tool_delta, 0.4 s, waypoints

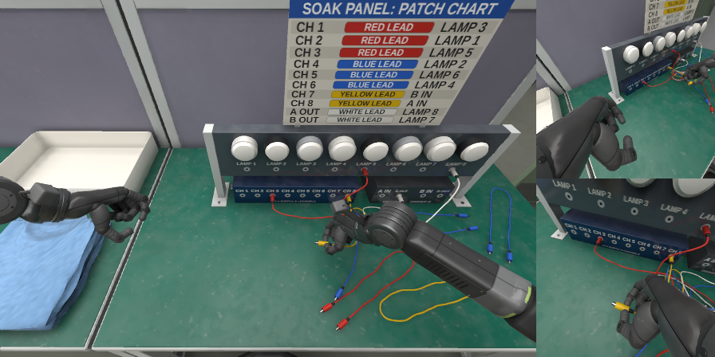R 151 606 317, -44 87 -24, 10 31 95, 0, tips 18 35 106, 19 56 108, 7 45 62, -10 43 56, -22 41 51. L -274 457 282, 46 86 -21, -32 -6 -95, 13, tips 17 -27 106, 18 -66 108, 6 -43 75, -10 -40 66, -22 -39 60. Base. Head 0 47. Camera 1484, 0 73 68, 100 0 0

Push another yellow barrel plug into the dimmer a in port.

R424504453504518546499t501508496i502491495m500501499r499501499l500501499 L500500500500500500501t500500500i500500500m500500500r500500500l501500500 B500500500
